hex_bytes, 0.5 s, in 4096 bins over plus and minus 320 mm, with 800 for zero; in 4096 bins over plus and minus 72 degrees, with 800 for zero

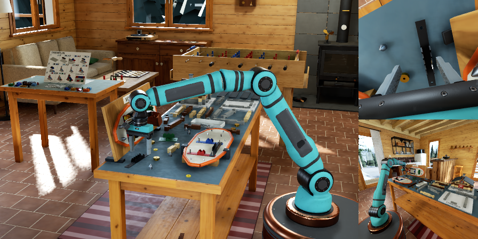R -169 678 1809, 0 100 0, -90 0 44, 74. Base. Camera 735, 0 28 96, 100 0 0

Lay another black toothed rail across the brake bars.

8028078B0800800800544800800800
